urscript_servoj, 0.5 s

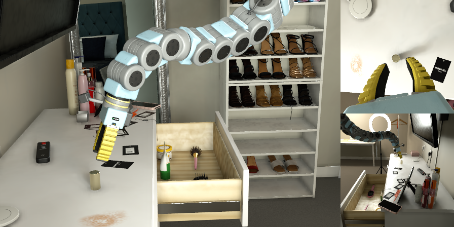R joints -63 14 19 13 18 -27 26, 682 385 288, 35 9 -93, 25 -97 0, 46. Torso joints 543. Base. Camera 524 1511 708, -2 -96 -27, -100 3 -2
servoj([-1.0998, 0.2385, 0.3282, 0.2312, 0.3218, -0.4697, 0.4617])
rq_move(127)
set_torso([0.543])
set_base([0.000, 0.000, 0.0000])

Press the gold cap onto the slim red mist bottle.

servoj([-1.0990, 0.2375, 0.3283, 0.2327, 0.3232, -0.4705, 0.4636])
rq_move(129)
set_base([0.000, 0.006, -0.0002])
